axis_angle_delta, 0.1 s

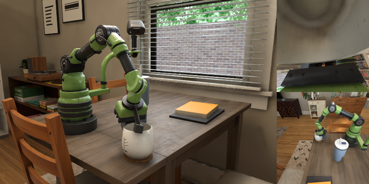R 294 11 71, -43 18 -88, -40 -92 0, 10. Camera 822 -532 340, -65 74 -19, 75 66 -1

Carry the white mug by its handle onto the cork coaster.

position: 0.0 0.0 -0.1; gripper: 5.0
